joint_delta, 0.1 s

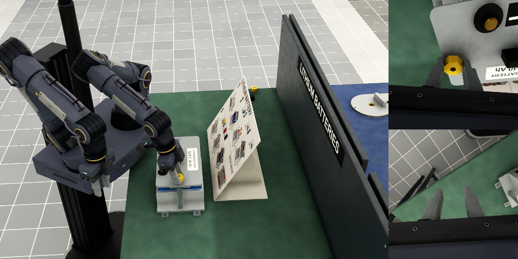R joints 23 -6 7 118 -21 64 -10, 304 -341 1095, 0 0 -100, -4 100 0, 33. L joints -85 75 -66 89 44 56 29, 434 -112 1002, 25 7 -97, -27 96 0, 29. Torso joints 584. Base. Camera 1061 -1100 2071, -40 70 -60, 88 47 -3

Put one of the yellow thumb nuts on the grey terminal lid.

L501501500499499500500510 B500500500
